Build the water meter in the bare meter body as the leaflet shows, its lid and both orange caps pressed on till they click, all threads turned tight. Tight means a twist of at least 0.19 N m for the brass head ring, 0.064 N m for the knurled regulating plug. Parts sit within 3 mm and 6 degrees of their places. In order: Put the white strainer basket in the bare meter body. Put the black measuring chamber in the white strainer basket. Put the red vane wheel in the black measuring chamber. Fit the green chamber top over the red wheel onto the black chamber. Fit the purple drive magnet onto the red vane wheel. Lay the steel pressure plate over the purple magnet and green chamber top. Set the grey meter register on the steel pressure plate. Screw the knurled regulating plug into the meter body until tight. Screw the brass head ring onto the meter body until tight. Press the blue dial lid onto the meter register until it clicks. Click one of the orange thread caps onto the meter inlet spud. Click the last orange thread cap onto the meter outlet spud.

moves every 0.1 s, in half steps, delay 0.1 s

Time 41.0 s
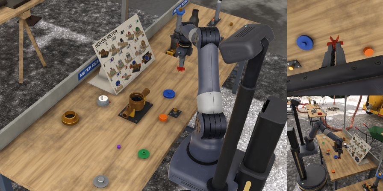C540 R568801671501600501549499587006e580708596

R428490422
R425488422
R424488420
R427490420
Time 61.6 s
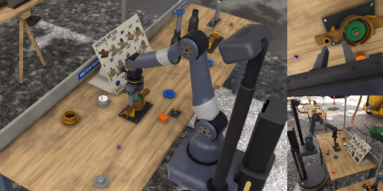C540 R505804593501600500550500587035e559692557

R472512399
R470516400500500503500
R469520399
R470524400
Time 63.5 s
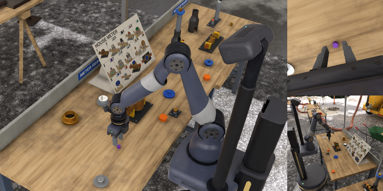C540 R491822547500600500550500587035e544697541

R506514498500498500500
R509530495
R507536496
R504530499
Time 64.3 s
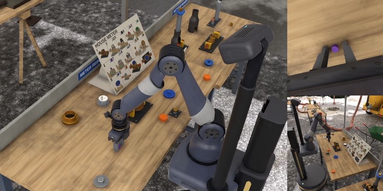C540 R492830546500600500549500587035e539700541

hold
hold
R502498499500500500494
hold
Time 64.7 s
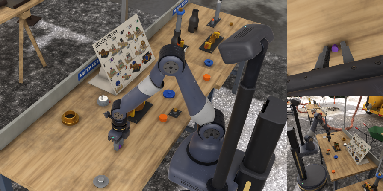C540 R492830546501600500549499587025e539700541

R501500502500500500494
R501500502
R503498500500500500494
R503498500
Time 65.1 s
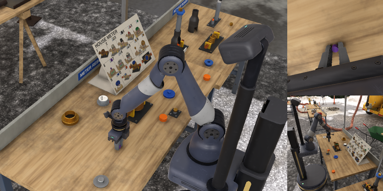C540 R492830546501600500549499587015e538700541

hold
hold
R501500502501500502495
R501498502501500502504
hold
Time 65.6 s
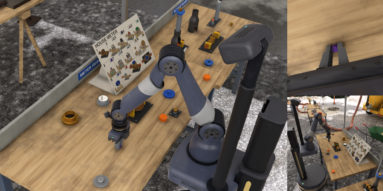C540 R492830546500600501549499587015e539700541

hold
R503478500
R503454500
R504428505
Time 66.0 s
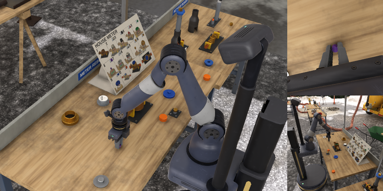C540 R492826546500600501549499587015e540699541

R505416516
R514428545
R522448575
R528468591
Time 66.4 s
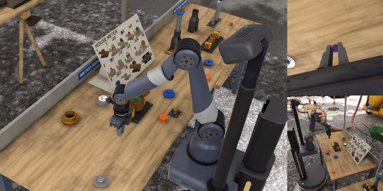C540 R494811553500600501549499587015e552693541

R529480595500500500500
R529484595
R529484595
R529482595
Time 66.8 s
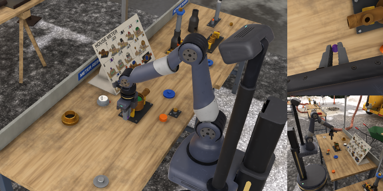C540 R500806573500600500549500587015e558691548

R529482598
R529484598
R527484597
R528484594
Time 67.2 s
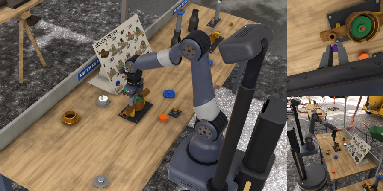C540 R506802595500600500549500587015e561691555

R527488587
R518506557
R507524528
R502520509
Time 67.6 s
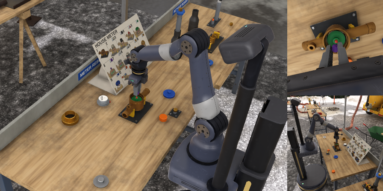C540 R510802610500600500549500587015e561693562

hold
hold
hold
hold
hold
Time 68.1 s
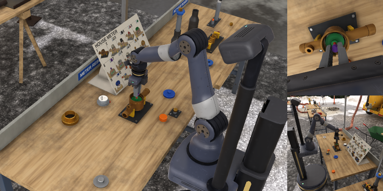C540 R510804611500600500549500587015e560694564

R500500497
hold
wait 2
R500508500
R500518500
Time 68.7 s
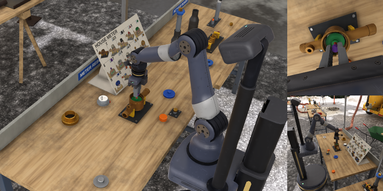C540 R510804610500600500549500587015e560694564

R500520500
R503516500
hold
R502502499
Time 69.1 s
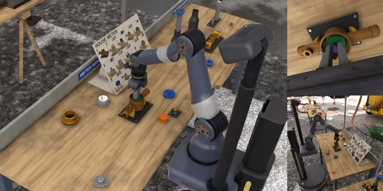C540 R510808610500600500549500587015e558695565

hold
hold
R503500500500500500513
hold
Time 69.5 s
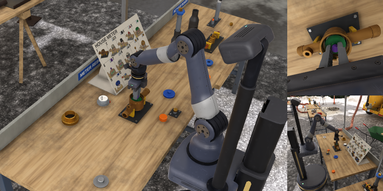C540 R510808610500600500549500587016e558695565

hold
R500498500
hold
hold
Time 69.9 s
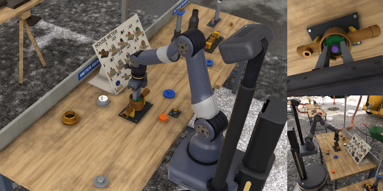C540 R510808610500600500549500587028e558695565

R500476497
R498454488
R488460453
R474478418500500500518
